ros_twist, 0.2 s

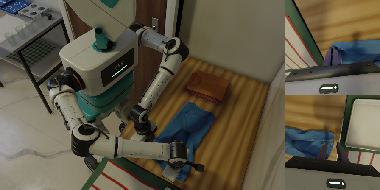R 570 -132 58, -2 15 -99, 13 -98 -15, 36. L 422 -120 20, 25 -5 -97, -7 99 -7, 4. Base. Camera 706 -500 1013, -42 49 -77, 77 64 -1

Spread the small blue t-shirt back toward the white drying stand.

right_twist: {linear: {x: 0.027, y: 0.014, z: 0.022}, angular: {x: -0.15, y: -0.02, z: -0.05}}
right_gripper: {position: 0.036}
left_twist: {linear: {x: 0.000, y: 0.000, z: 0.000}, angular: {x: 0.00, y: 0.00, z: 0.00}}
left_gripper: {position: 0.005}
cmd_vel: {linear: {x: 0.000, y: 0.000}, angular: {z: 0.00}}
